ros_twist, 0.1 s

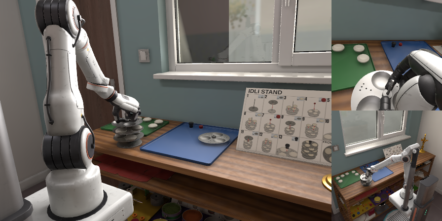R 582 260 936, 22 31 -92, 82 -57 0, 5, tips 25 47 154, 25 84 156, 9 64 89, -14 61 79, -31 59 72. Base. Camera -337 -601 1312, 80 54 -25, 54 -84 -6

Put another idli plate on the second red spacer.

twist: {linear: {x: 0.000, y: 0.000, z: 0.000}, angular: {x: 0.00, y: 0.00, z: 0.00}}
gripper: {position: 0.000}
thumb: {thumb_x: -0.005, thumb_y: -0.055, thumb_z: 0.020}
index: {index_x: -0.010, index_y: 0.060, index_z: 0.025}
middle: {middle_x: 0.000, middle_y: 0.000, middle_z: 0.000}
ring: {ring_x: 0.000, ring_y: 0.000, ring_z: 0.000}
little: {little_x: 0.000, little_y: 0.000, little_z: 0.000}
cmd_vel: {linear: {x: 0.000, y: 0.000}, angular: {z: 0.00}}
